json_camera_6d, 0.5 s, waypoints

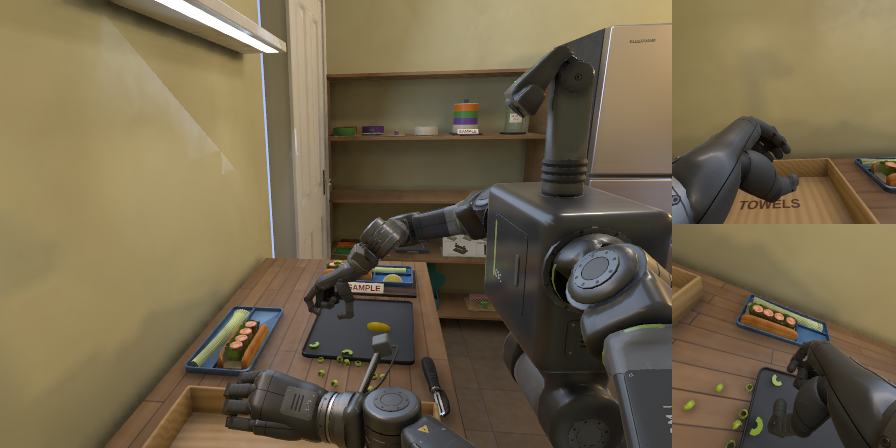R -15 218 958, -6 100 5, -93 -7 36, 24, tips 16 20 106, 16 76 107, 6 44 74, -10 40 65, -21 39 59. L -118 254 611, -54 41 74, 81 50 31, 29, tips 15 -25 125, 21 -69 126, 4 -69 125, -12 -70 121, -27 -72 109. Base. Camera 1404, -2 -97 -26
{"right": {"position": [-0.015, 0.218, 0.958], "rotation": [-0.365, 0.024, -0.931, -0.929, -0.073, 0.362], "gripper": 0.024, "thumb": [0.016, 0.020, 0.106], "index": [0.016, 0.076, 0.107], "middle": [0.006, 0.044, 0.074], "ring": [-0.010, 0.040, 0.065], "little": [-0.021, 0.039, 0.059]}, "left": {"position": [-0.118, 0.254, 0.611], "rotation": [0.241, -0.765, 0.597, 0.807, 0.500, 0.315], "gripper": 0.029, "thumb": [0.015, -0.025, 0.125], "index": [0.021, -0.069, 0.126], "middle": [0.004, -0.069, 0.125], "ring": [-0.012, -0.070, 0.121], "little": [-0.027, -0.072, 0.109]}, "base": [0.000, 0.000, 0.000]}

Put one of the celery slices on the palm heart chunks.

{"right": {"position": [0.029, 0.230, 0.947], "rotation": [-0.415, 0.153, -0.897, -0.910, -0.094, 0.405], "gripper": 0.025, "thumb": [0.016, 0.019, 0.106], "index": [0.016, 0.074, 0.107], "middle": [0.006, 0.044, 0.074], "ring": [-0.010, 0.040, 0.066], "little": [-0.021, 0.039, 0.059]}, "left": {"position": [-0.118, 0.255, 0.610], "rotation": [0.245, -0.765, 0.596, 0.806, 0.502, 0.313], "gripper": 0.029, "thumb": [0.015, -0.025, 0.125], "index": [0.021, -0.069, 0.125], "middle": [0.004, -0.068, 0.125], "ring": [-0.012, -0.069, 0.121], "little": [-0.027, -0.072, 0.109]}, "base": [0.000, 0.000, 0.000]}
